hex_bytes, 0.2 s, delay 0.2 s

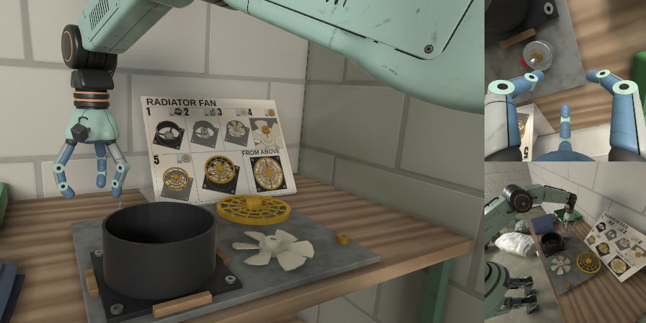R -269 200 626, 0 100 -1, -94 1 34, 75, tips 0 -46 146, 39 23 147, -39 23 147. Camera 299, 1 21 98, 100 -5 0

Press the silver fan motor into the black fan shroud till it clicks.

80F70480E80080080078D800800800800800800800800800
